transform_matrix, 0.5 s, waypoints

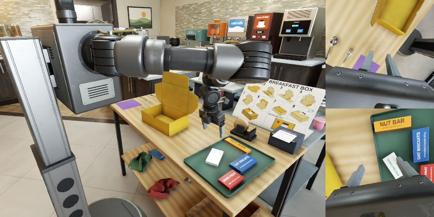R 497 -362 895, 28 -2 -96, -8 -100 0, 88. L 540 262 1043, 1 -24 -97, -97 -25 5, 34. Base. Camera -181 -748 1349, 61 68 -41, 73 -68 -2
right matrix: 0.957 -0.082 0.277 0.497 -0.078 -0.997 -0.024 -0.362 0.278 0.001 -0.960 0.895; gripper: 0.088
left matrix: 0.253 -0.968 0.006 0.540 -0.939 -0.247 -0.241 0.262 0.235 0.055 -0.971 1.043; gripper: 0.034
base: 0.000 0.000 0.000

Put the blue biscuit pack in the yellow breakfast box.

right matrix: 0.976 -0.132 0.176 0.495 -0.129 -0.991 -0.024 -0.520 0.178 0.000 -0.984 0.873
left matrix: 0.253 -0.968 0.007 0.540 -0.939 -0.247 -0.241 0.263 0.235 0.055 -0.971 1.043
